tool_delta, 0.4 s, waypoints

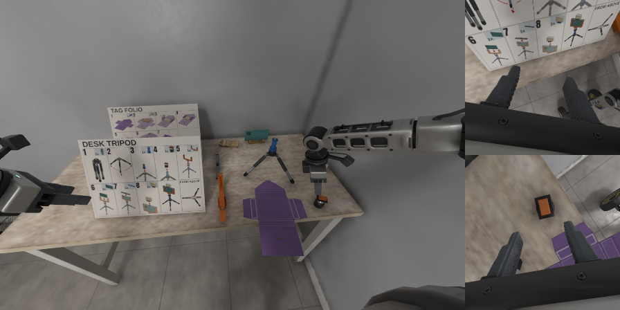R 320 472 367, 31 95 -10, -30 0 -95, 58. L -391 327 224, 21 86 46, 91 0 -42, 60. Base. Head -14 41. Camera 1339, 0 66 75, 100 0 0

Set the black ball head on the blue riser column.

R505509527501502498500 L500500500 B500500500
